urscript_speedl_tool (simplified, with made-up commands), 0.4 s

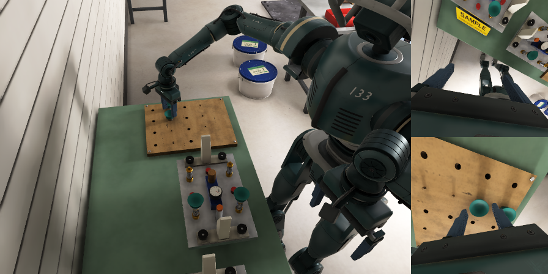R -136 850 982, 0 100 1, -64 -1 77, 55. L 260 549 299, 0 100 0, -41 0 91, 110. Base. Camera 902, 1 72 70, 100 -2 0

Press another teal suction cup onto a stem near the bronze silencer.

right: speedl(in_tool([0.000, -0.003, 0.063, 0.00, 0.00, 0.00]), a=5)
right: rq_move(128)
left: speedl(in_tool([0.000, 0.000, 0.000, 0.00, 0.00, 0.00]), a=5)
left: rq_move(0)
set_base([0.000, 0.000, 0.000])
